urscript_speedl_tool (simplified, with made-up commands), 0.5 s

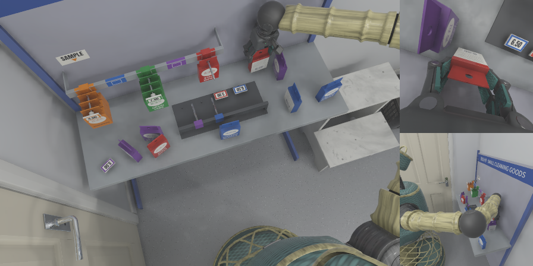R 161 1018 688, -5 99 13, -94 0 -35, 69. Camera 1115, -5 94 34, 100 5 0

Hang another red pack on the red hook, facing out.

speedl(in_tool([0.064, 0.081, -0.083, 0.01, 0.07, 1.30]), a=5)
rq_move(103)
